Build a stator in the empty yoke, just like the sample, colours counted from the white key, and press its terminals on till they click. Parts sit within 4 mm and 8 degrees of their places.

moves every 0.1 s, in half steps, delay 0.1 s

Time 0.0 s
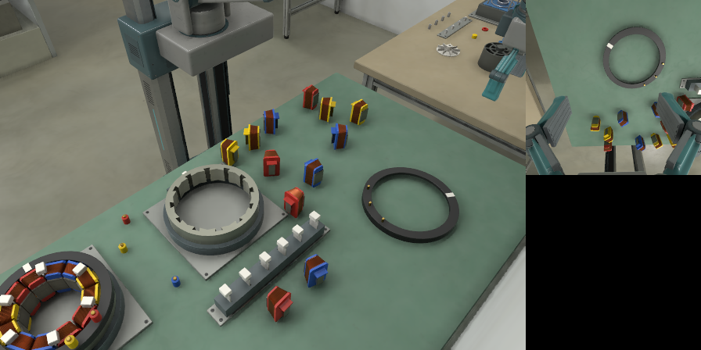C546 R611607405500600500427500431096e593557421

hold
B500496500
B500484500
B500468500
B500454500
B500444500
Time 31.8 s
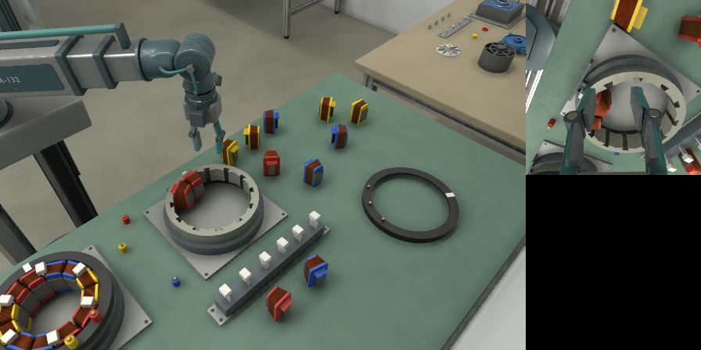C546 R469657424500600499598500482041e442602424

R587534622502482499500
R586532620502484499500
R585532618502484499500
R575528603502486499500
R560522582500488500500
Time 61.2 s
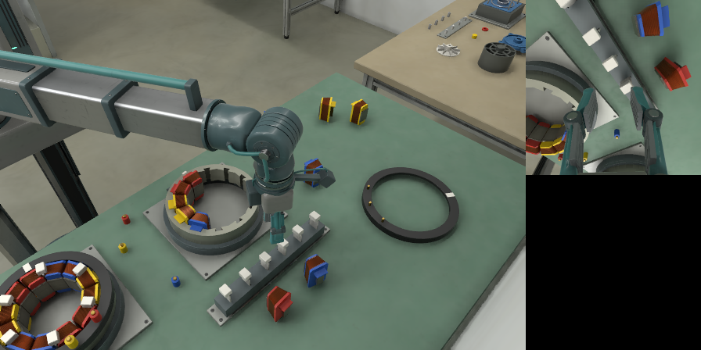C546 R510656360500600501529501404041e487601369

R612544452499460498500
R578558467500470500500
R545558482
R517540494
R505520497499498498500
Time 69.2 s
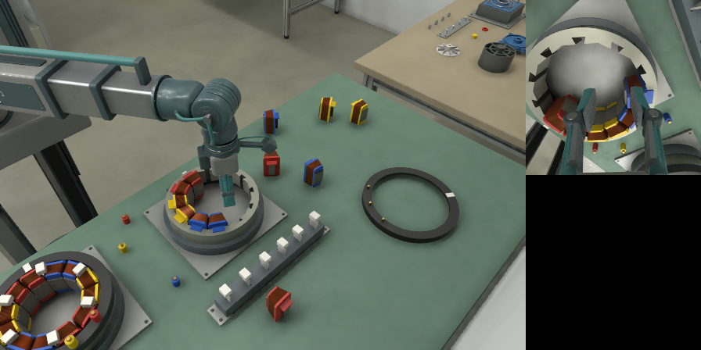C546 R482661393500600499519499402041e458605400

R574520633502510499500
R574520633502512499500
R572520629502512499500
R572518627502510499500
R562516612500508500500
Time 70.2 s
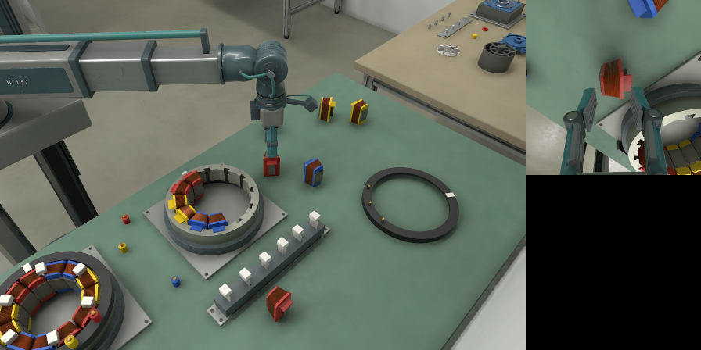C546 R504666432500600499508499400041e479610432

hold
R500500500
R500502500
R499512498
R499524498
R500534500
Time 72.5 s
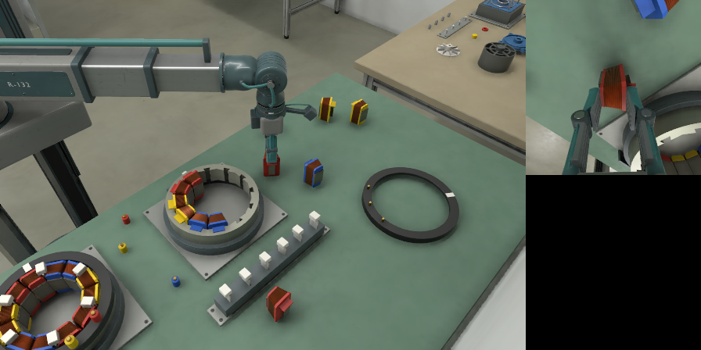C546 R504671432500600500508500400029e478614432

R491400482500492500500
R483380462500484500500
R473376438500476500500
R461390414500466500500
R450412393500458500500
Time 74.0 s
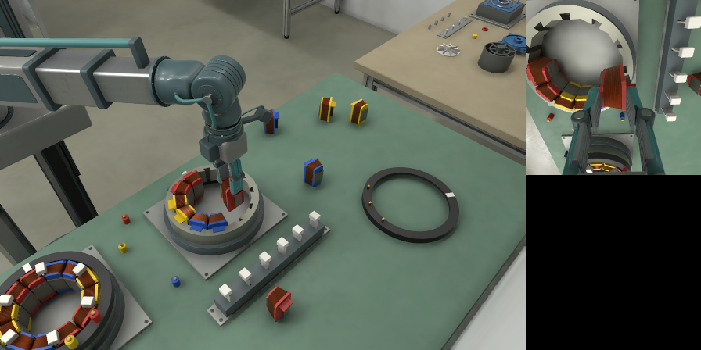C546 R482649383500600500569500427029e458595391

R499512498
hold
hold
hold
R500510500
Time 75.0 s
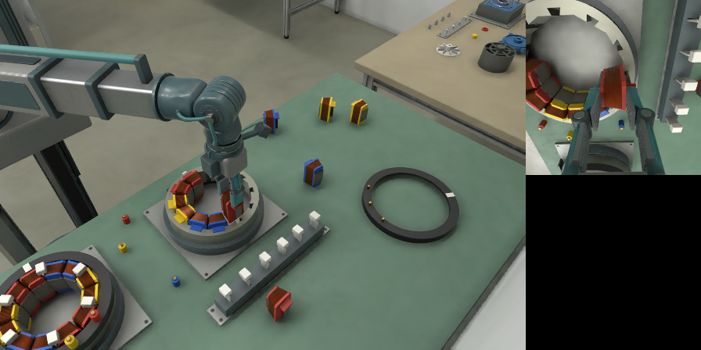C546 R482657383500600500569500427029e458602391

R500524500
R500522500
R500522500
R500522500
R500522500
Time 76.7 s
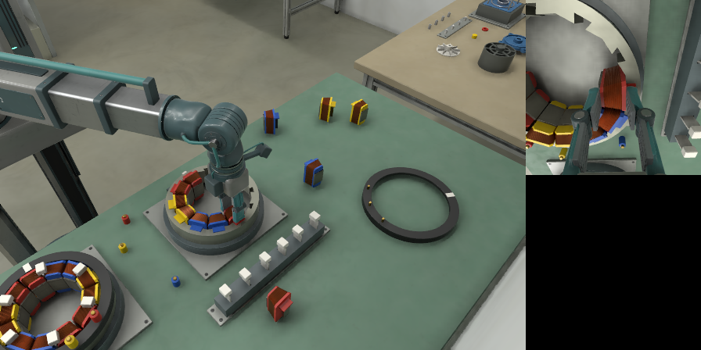C546 R482669383500600500569500427029e458612391

hold
hold
hold
R500490500
R499468498
R509446482
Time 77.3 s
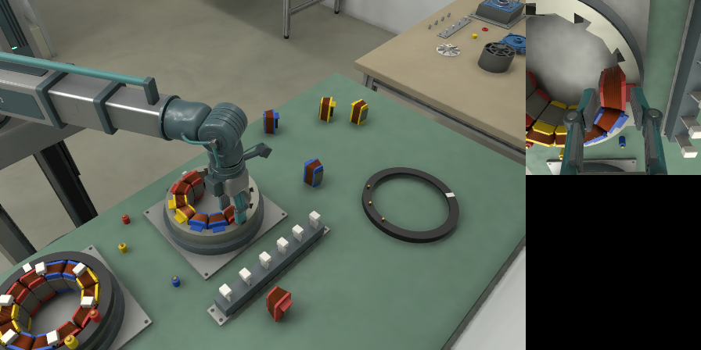C546 R482669383500600500569500427041e458612391

R523432452500498500500
R541436418
R556450390
R564466375500498500500
R569476366500496500500
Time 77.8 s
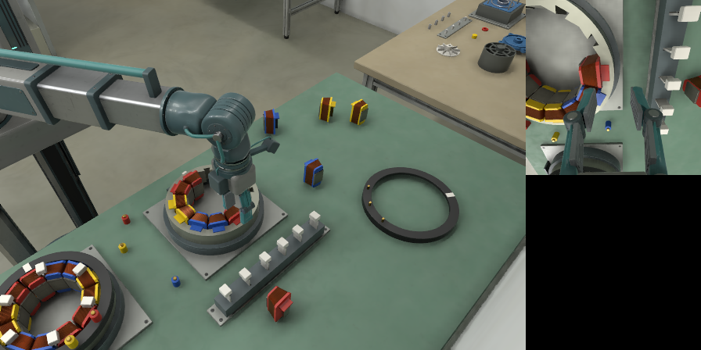C546 R488657370500600500569500428041e467601377

R567482363
R569488362498496501500
R564510373
R555544391
R541568421499498498500
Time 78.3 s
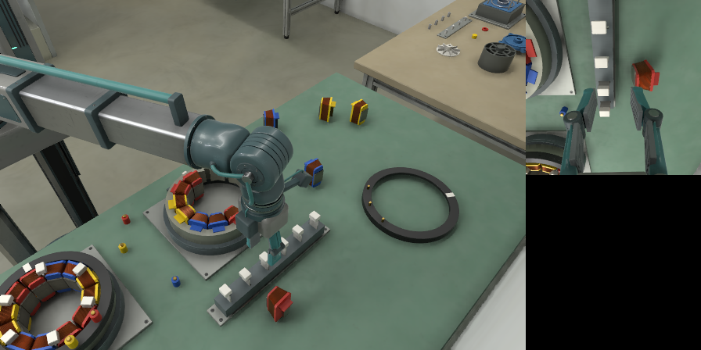C546 R501654346500600500571500429041e479599357

R523574452
R511558478
hold
hold
hold
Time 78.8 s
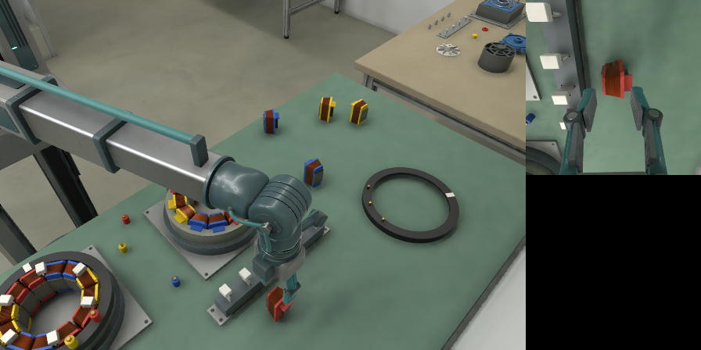C546 R506666336500600500571500430041e484609348

hold
R498514501
R498526501
R500536500
R500534500
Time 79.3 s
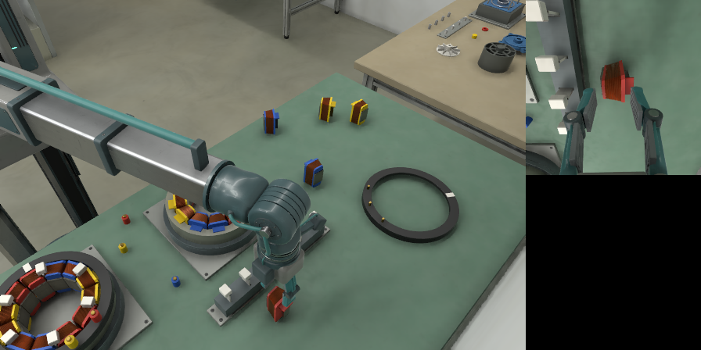C546 R506669336500600500571500430041e484612348

R500524500
R500514500
hold
hold
hold
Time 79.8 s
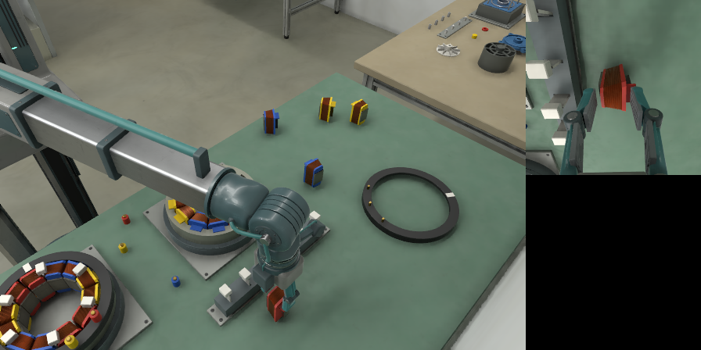C546 R506672336500600500571500430041e484615348

R500500500501500502460
hold
hold
hold
hold
hold
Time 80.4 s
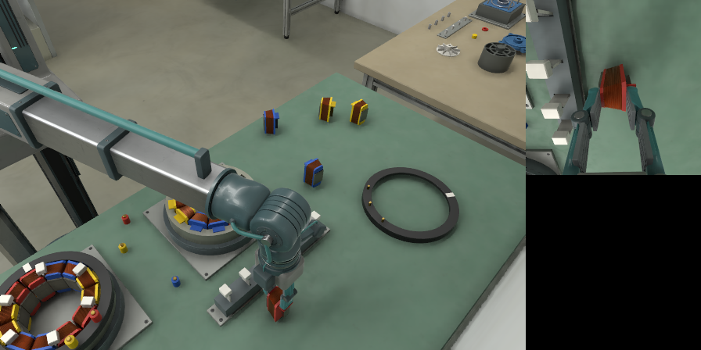C546 R506672336500600500571500430029e484615348

R500496500
R500478500
R497454504
R494416514499496498500
R489388530499492498500
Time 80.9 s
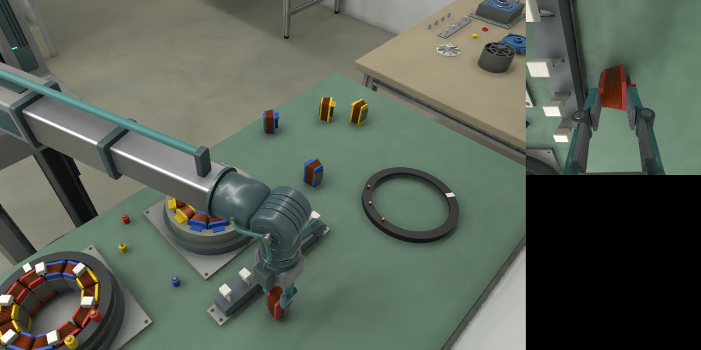C546 R506670336499600500571501430029e484613348

R480380557500486500500
R471388584500480500500
R461414609500472500500
R456436626500468500500
R453458636500466500500
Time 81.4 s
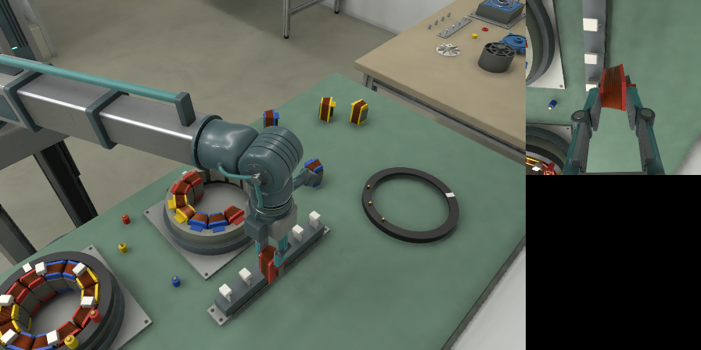C546 R501648350500600500579500439029e477593363

R450470640500464500500
R451476642500464500500
R451480642500464500500
R454500634501466502500
R459522617501470502500
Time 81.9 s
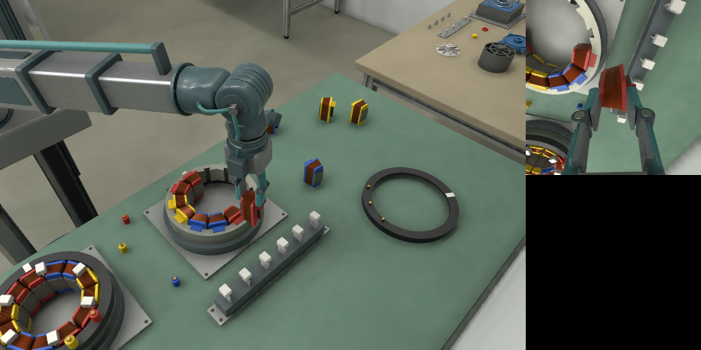C546 R491643378500600499592500460029e467590388

R470542582501478502500
R483546547
R494536519
hold
hold
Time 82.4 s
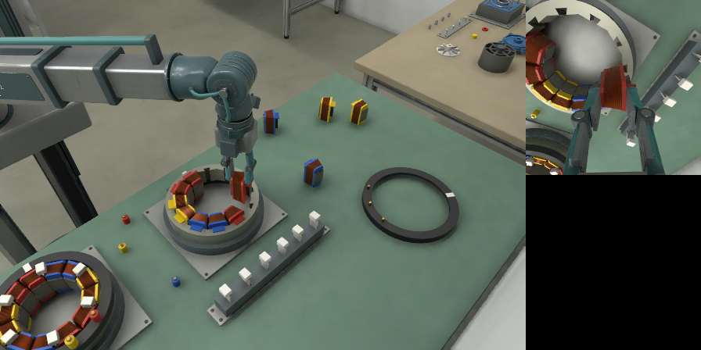C546 R487650391499600499596501472029e463596398

hold
hold
R499512498
R497524499
R499534498
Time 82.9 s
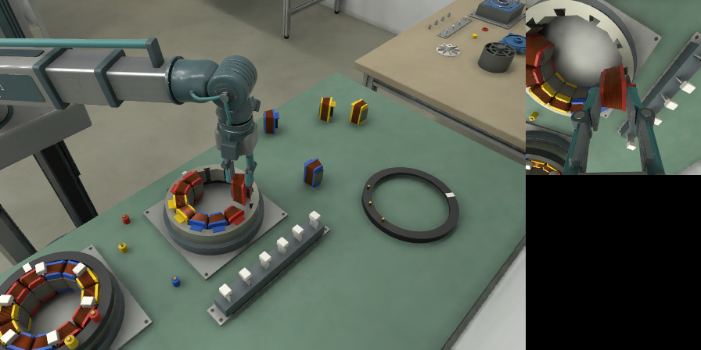C546 R487652391499600500596501472029e463598398

R500534500
R502530499501500497500
R502526499
R502524499
R500522500500500500500
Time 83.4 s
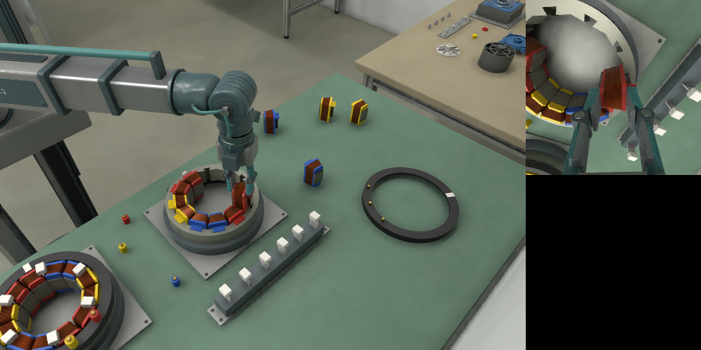C546 R487658391500600500596500472029e463603397

R500524500
R500524500
R500524500
R500522500
R500522500
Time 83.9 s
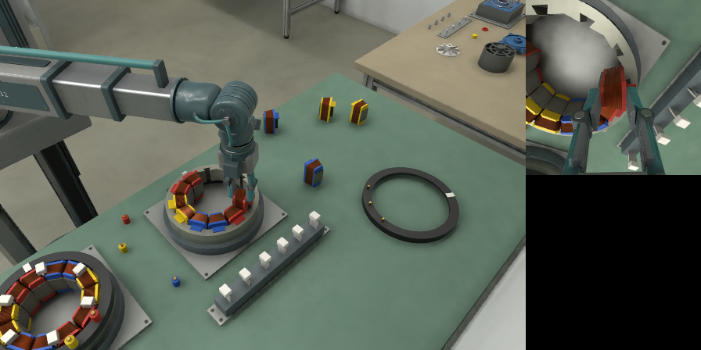C546 R487664391500600500596500472029e463607397

R500522500
R498522501
R498520501
R498514501
R500506500
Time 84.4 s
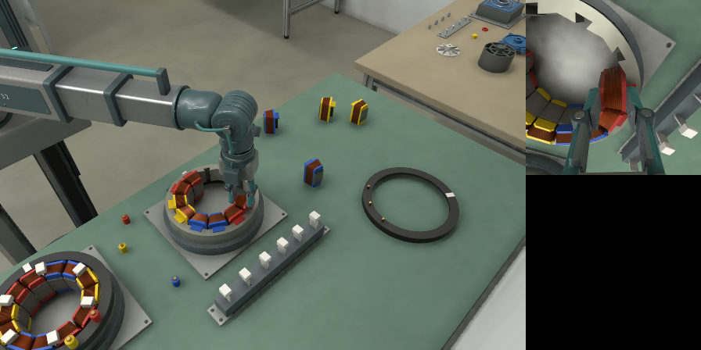C546 R487668391500600500596500472029e463611397

hold
hold
R500500500500500500512
hold
hold
hold
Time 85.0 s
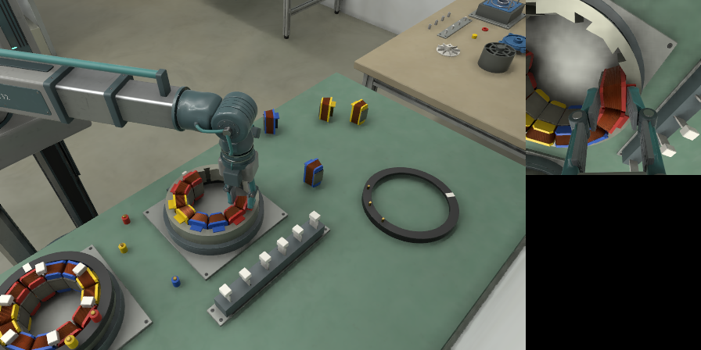C546 R487669391500600500596500472037e463612397

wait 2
R500490500
R501470502
R511448517
R528436546
R547442579
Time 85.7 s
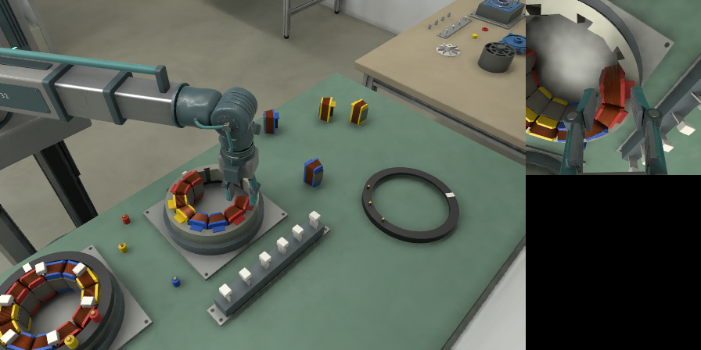C546 R488664392500600500596500472041e464607399

R563458607500498500500
R572476623
R578486631
R579490633500498500500
R579490633
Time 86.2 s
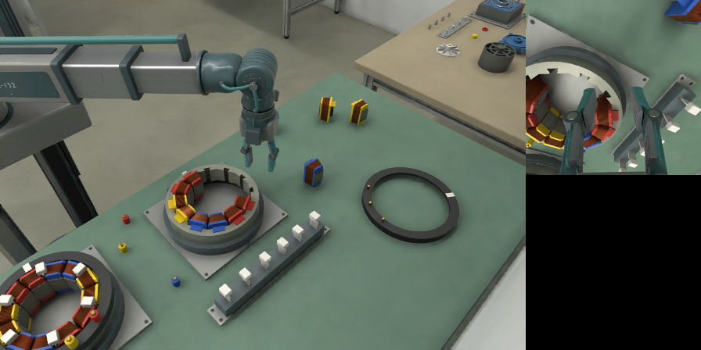C546 R500657413500600499596500472041e477602419

R579490633500496500500
R579490633
R579490633
R579490633502498499500
R579490633
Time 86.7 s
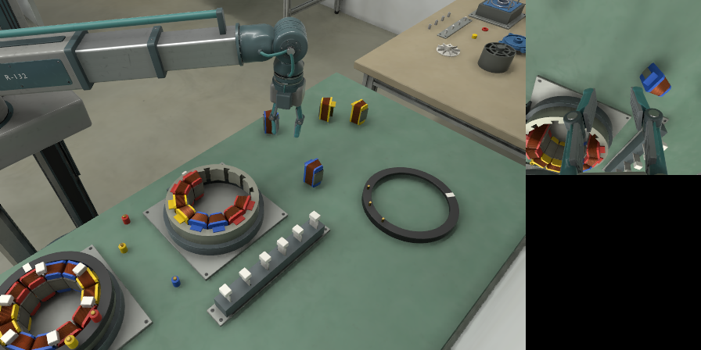C546 R516655440500600499597500474041e493600442

R579490633502498499500
R577490634
R578490631502496499500
R578494631
R578498631
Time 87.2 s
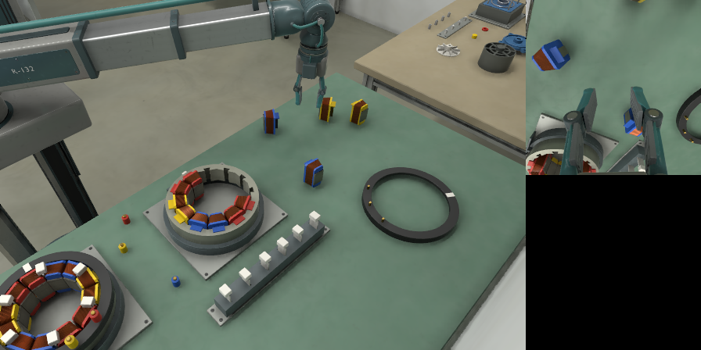C546 R530653463500600499597500475041e505598460

R572520623500498500500
R562554603
R544576574
R526578543
R510558520
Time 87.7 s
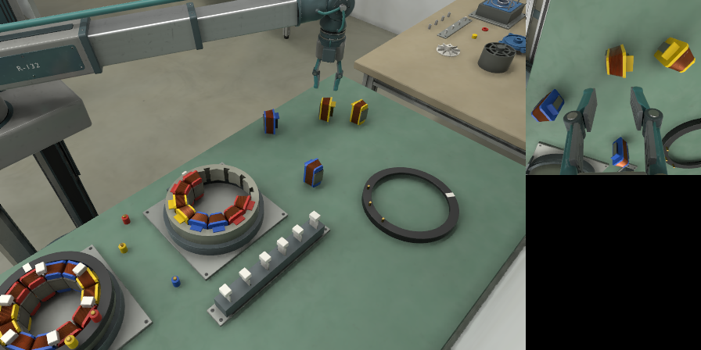C546 R544659486500600499597500477041e519603480

R503532505
hold
hold
hold
R500500500
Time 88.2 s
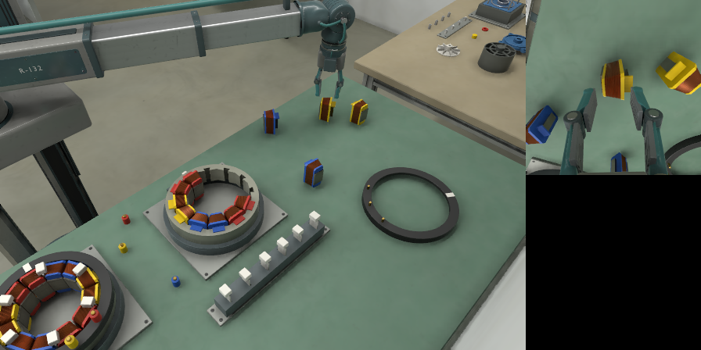C546 R545666488500600500597500477041e521610482

R500502500
R500514500
R500526500
R500534500
R500534500
R500524500
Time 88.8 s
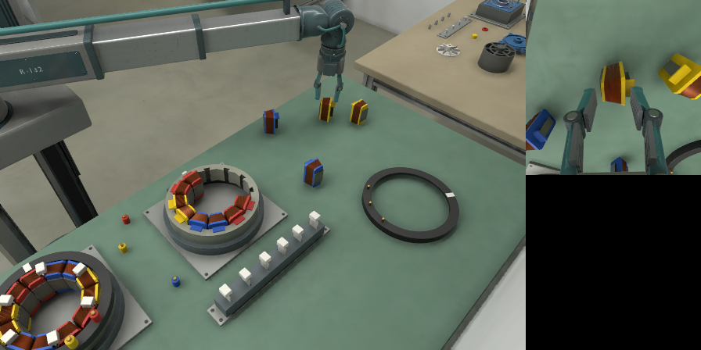C546 R545670488500600500597500477041e521613482

hold
hold
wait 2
R500500500501500502460
hold
hold
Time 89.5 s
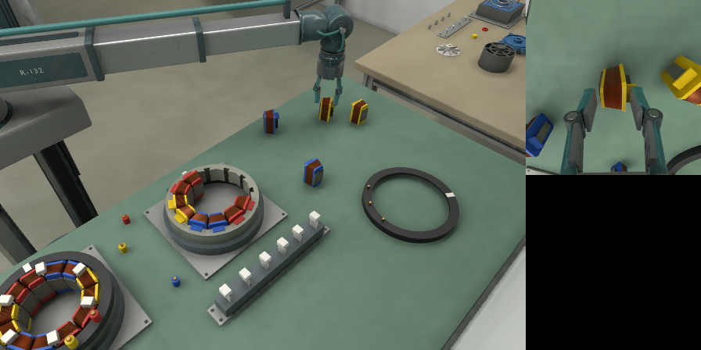C546 R545672488500600500597500477041e521615482

hold
hold
hold
hold
hold
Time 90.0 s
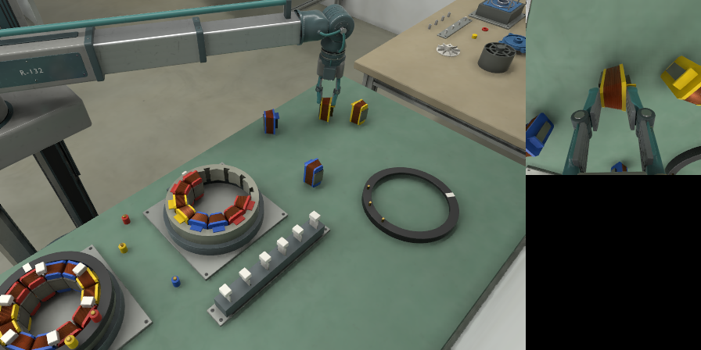C546 R545672488499600500597501477029e521615482

R500488500
R499468498
R491438487499498498500
R477410469499494498500
R458402440500490500500
R442418413500486500500
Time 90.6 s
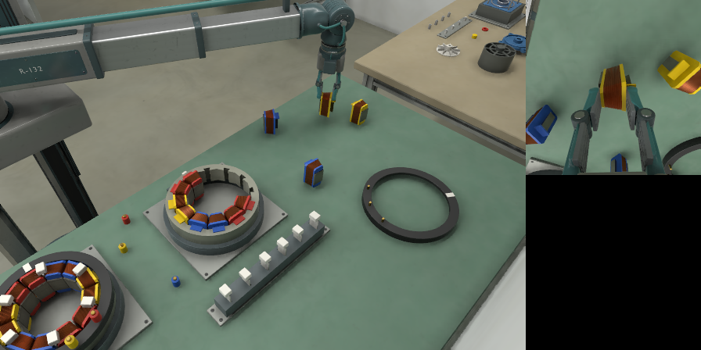C546 R543663486500600500598500478029e518605479

R429446390500484500500
R420468379500482500500
R416480374500482500500
R415484373500480500500
R415484373500480500500
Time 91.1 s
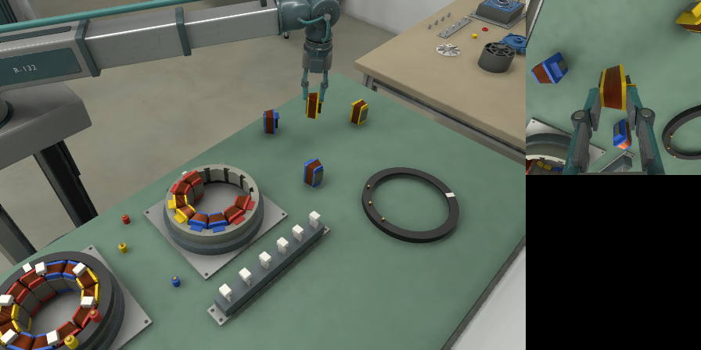C546 R531654466500600500599500488029e506599462

R414486371500480500500
R415486373500480500500
R415486373500480500500
R415486373498480501500
R415486373498482501500
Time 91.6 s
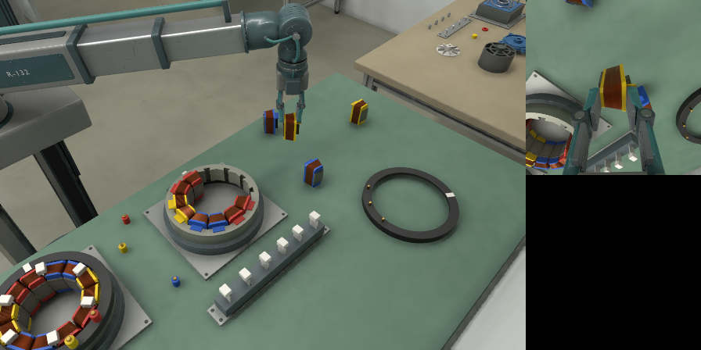C546 R514652441500600501600500502029e489597440

R414486371498482501500
R415486373500480500500
R415486373500480500500
R417486376500480500500
R430494394498484501500
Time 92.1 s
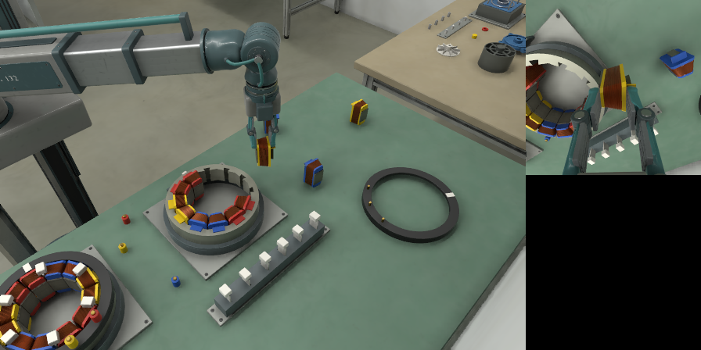C546 R495649413500600501599500517029e469595414

R448506421498488501500
R469512453
hold
R494504492
hold
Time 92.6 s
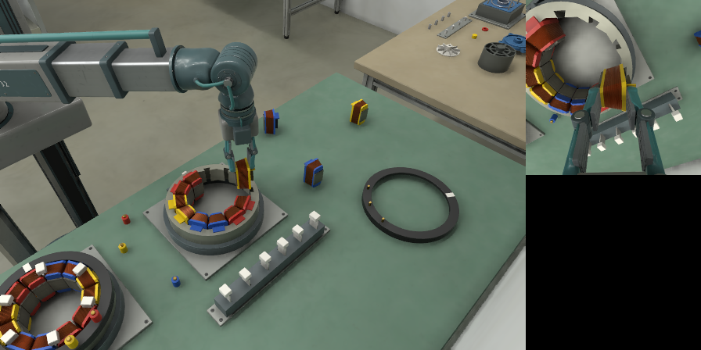C546 R487650400500600500597500524029e463596406

hold
hold
R500512500
R500526500
R500534500
R502534499
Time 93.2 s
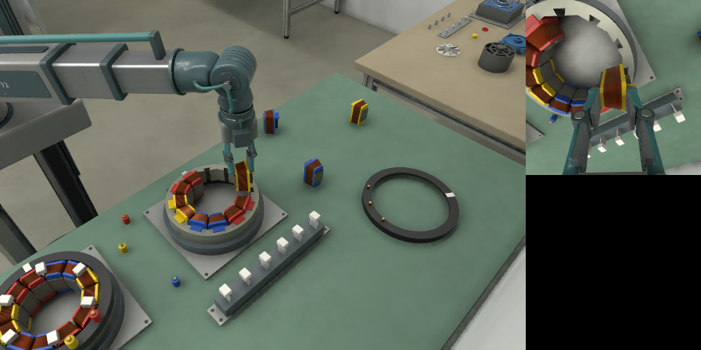C546 R487652400500600500597500523029e463598405

R502530499
R503526501
R500524500
R500522500
R500522500
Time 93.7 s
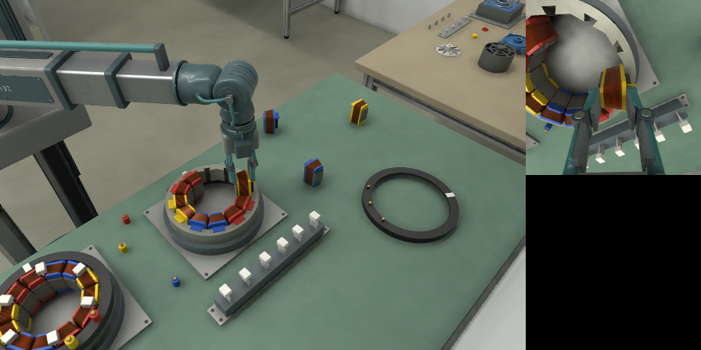C546 R487659400500600500597500523029e463604405

R500524500
R500524500
R500522500
R500522500
R500522500
